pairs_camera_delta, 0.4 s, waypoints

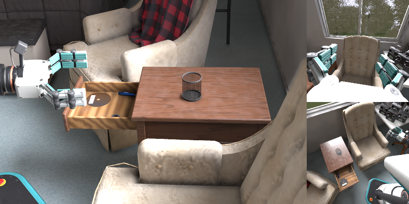R -160 -59 995, 99 -3 10, 9 72 -69, 120. Camera 1582, -5 -82 -57

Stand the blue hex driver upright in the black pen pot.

position x=+0 y=+8 z=+5
